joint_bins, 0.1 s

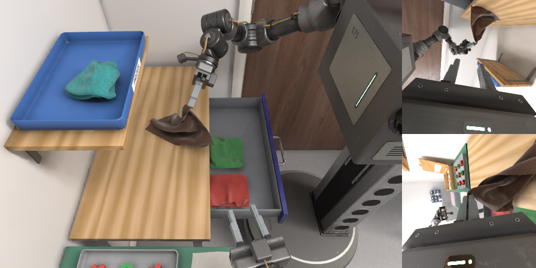R joints 43 29 -29 116 -69 -16 -38, 534 -62 965, 34 81 -47, 13 -54 -83, 2. L joints 24 85 -56 119 1 41 59, 402 291 974, 26 -96 -9, 97 26 0, 42. Torso joints 697. Base. Camera 477 516 1557, 3 -61 -79, -100 -2 -2

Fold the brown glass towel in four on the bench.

133 126 121 127 131 133 141 10 128 128 128 128 128 128 128 97 129 128 128 128
